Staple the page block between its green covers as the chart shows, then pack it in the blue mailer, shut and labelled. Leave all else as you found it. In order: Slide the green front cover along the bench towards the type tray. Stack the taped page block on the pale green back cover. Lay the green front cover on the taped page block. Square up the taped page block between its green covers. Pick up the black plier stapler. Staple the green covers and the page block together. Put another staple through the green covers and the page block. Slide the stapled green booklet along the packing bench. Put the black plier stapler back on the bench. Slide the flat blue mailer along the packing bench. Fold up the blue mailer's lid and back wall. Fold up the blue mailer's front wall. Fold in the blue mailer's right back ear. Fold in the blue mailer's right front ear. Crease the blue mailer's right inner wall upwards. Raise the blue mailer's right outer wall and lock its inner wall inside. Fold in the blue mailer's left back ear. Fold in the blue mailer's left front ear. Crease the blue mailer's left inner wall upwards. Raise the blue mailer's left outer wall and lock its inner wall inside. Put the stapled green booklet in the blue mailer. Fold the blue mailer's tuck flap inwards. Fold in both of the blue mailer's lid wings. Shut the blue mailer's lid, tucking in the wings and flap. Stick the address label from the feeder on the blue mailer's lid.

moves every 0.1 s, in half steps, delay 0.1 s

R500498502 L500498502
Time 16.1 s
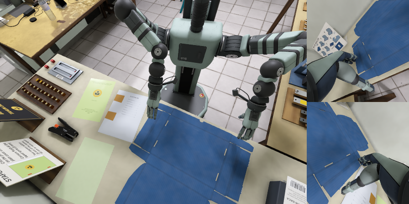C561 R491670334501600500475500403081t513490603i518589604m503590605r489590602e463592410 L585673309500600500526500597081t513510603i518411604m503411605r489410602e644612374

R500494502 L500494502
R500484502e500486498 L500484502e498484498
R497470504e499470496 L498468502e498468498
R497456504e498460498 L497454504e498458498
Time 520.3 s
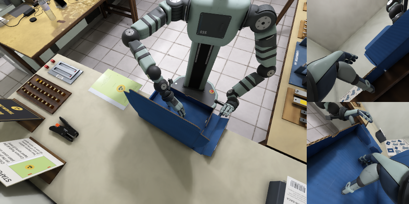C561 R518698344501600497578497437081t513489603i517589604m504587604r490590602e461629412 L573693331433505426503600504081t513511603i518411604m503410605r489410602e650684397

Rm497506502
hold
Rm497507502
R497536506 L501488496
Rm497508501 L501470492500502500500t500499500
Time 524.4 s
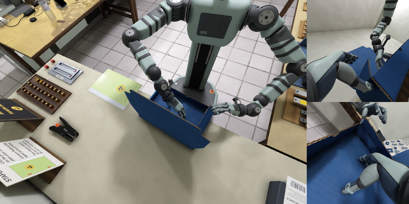C561 R518698343501600496577496437081t513491603i517589604m503591605r490590602e461629413 L562681335409540492540592503081t513508603i518411604m503410605r489410602e665656377

Rt500506501
Rm501485503
hold
Rt500506501m500484503
hold
Rt500504501
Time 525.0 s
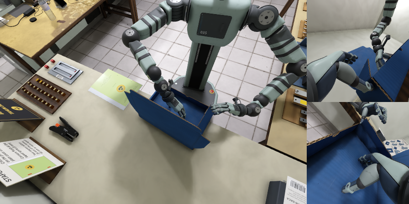C561 R519698343501600496577497437081t513492603i517589604m503591605r490590602e461629412 L562681335409540492540592504081t513508603i518411604m503410605r489410602e665656377

Rt500503500 Lt503498500
Rm501484503
hold
Rt500502500m501484504 Lt501493503i500501500m500503500r500502500
L500508500501504504500t500494502i500505501m500506500r500505500
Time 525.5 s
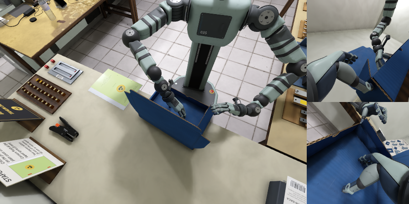C561 R519698343501600496577497437081t513492603i517589604m503591605r490590602e461629412 L562681335409540492540592504081t513508603i518411604m503411605r489411602e665656377

L504516499501508510500t500494502i500505501m500506501r500505500
Rm501483503 L507524495500512514500i500506501m500506501r500505500
L507526495500512512500t501493501m500501500r500507500
R492542515 L500520498500510498500t502489501i500505501m500501500
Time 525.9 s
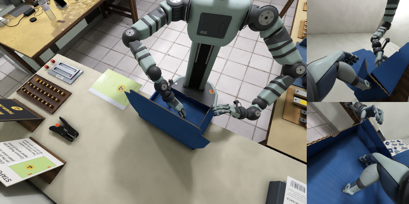C561 R519698343501600496577496437081t513492603i517589604m503591605r490590602e461629412 L564684334406533498533594501073t511503604i518418605m504418606r489417602e662659377

L492514501501508482500t502487501i500506501m500502500r500504500
L488512502500506472500t502489500m500503500r500502500
L488512502500506470500t502493500i500503500r500502500
L488510500499508467500m500502500r500503500
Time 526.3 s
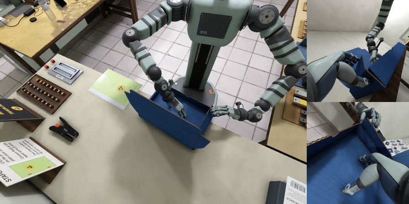C561 R519698342501600496577496437081t513491603i517589604m503590605r490590602e461629412 L564687334411546503546589498060t511494605i518422606m504420605r489422602e661656374

L488510500499508467500t502495500i500504500m500504500r500504500
L490510501499508467500r500504500
L490508501499508467500i500505500m500503500r500504500e497466481
L490508501496510469500t502497500i500506500m500503500r500504500e491470480
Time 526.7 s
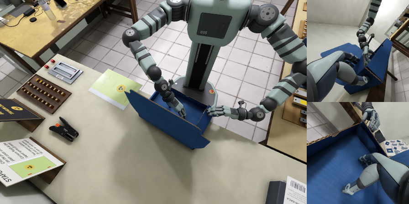C561 R519698342501600496577496437081t513492603i517589604m503590605r490590602e461629412 L562689335425566508565576493053t511489605i518424606m504423605r490426602e662647369

L490508503496514471500t501497500m500503500
L492508503496514471500t501496500i500506500m500503500r500503500
L492510503496514473500m500503500
L493510503495514475500t501496500i500506500r500503500
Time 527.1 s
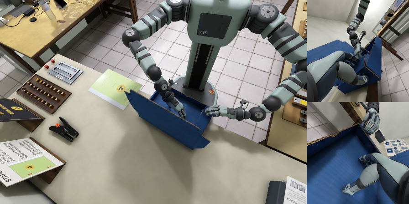C561 R519698342501600496577496437081t513492603i517589604m503590605r490590602e461629412 L561691335443581512579558483047t512486605i518427606m503426605r490431602e658638363

Rm501483503 L495508503495514477500i500506500m500504500
L495508503495514477500t501496499r500503500
L495510503495514477500t501496499i500505499m500505499r500503500
Rt501502500 L495512503495514479500t501496499i500505499r500501500
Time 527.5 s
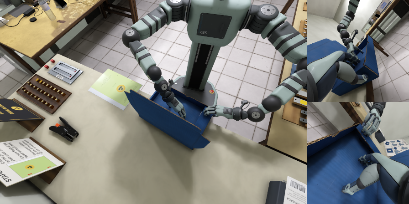C561 R519698342501600496577496437081t513492603i517589604m504590605r490590602e461629412 L561692336457589513585545473042t512484604i518430606m503428605r489433602e654633360

L495512503495514481500
L495510503493514481500t501496500i500504500m500504500r500501500
Rm500482504 L497512504495514481500
Rt500502501 L497510504496508487500r500502500
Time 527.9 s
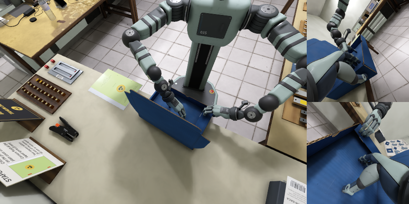C561 R519698342501600496577496437081t513492602i517589604m504590605r490590602e461629412 L561693336470595512587532462037t512482604i517434605m503431604r489433602e648628356

L499510504499504494500
L500510502
R492542515 L500510502502500498500
hold
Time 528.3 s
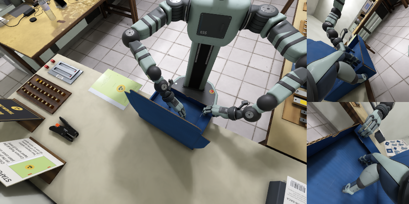C561 R519698343502600496578496437081t513492603i517589604m503590606r490590602e461629412 L562694336474596511587528459036t512481604i517434605m503431605r489434602e645626355

hold
hold
Rm501482502
hold
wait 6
